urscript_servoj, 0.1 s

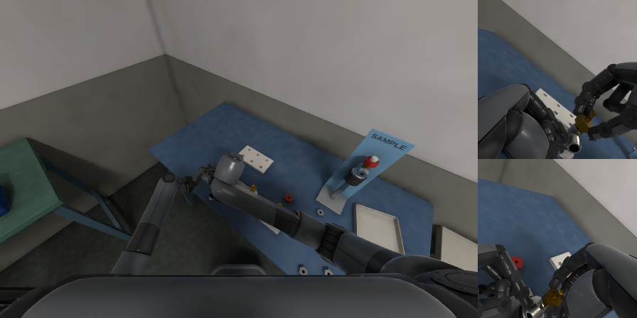R joints 23 13 -57 103 -11 -89 74, 505 33 126, 5 4 -100, 98 -17 5, 18, tips 15 29 123, 25 66 124, 6 62 125, -14 43 56. L joints -3 14 -7 95 89 -54 -1, 502 68 85, -13 -96 -26, -99 13 0, 0, tips 23 -44 81, 23 -47 124, 6 -44 75, -13 -40 67. Torso joints 798. Base. Head 0 52. Camera 125 0 696, 62 0 -79, 0 -100 0
servoj([0.3981, 0.2298, -0.9973, 1.7972, -0.1958, -1.5520, 1.2937]) # right
rq_move(206) # right
set_thumb([0.015, 0.029, 0.123]) # right
set_index([0.025, 0.066, 0.124]) # right
set_middle([0.006, 0.062, 0.125]) # right
set_ring([-0.014, 0.043, 0.056]) # right
servoj([-0.0553, 0.2414, -0.1179, 1.6510, 1.5522, -0.9400, -0.0099]) # left
rq_move(255) # left
set_thumb([0.023, -0.044, 0.081]) # left
set_index([0.023, -0.047, 0.124]) # left
set_middle([0.006, -0.044, 0.075]) # left
set_ring([-0.013, -0.040, 0.067]) # left
set_torso([0.798])
set_base([0.000, 0.000, 0.0000])
set_head([-0.0004, 0.9065])

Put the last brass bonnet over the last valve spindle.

servoj([0.4181, 0.2896, -1.0062, 1.8354, -0.1178, -1.4922, 1.2015]) # right
rq_move(200) # right
set_thumb([0.015, 0.028, 0.123]) # right
set_index([0.025, 0.069, 0.124]) # right
set_middle([0.006, 0.063, 0.125]) # right
servoj([-0.0543, 0.2401, -0.1192, 1.6483, 1.5510, -0.9386, -0.0115]) # left
set_thumb([0.023, -0.044, 0.080]) # left
set_index([0.023, -0.046, 0.124]) # left
set_base([0.000, 0.000, -0.0002])
